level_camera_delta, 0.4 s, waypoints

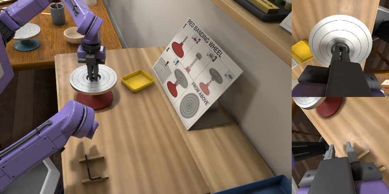R -150 624 531, -10 81 57, 93 28 -24, 36. L -151 604 777, 0 100 0, -100 0 -3, 9. Camera 1551, 6 67 74, 100 -8 0

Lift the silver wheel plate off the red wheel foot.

R499492536523518535500 L500501500500371501491
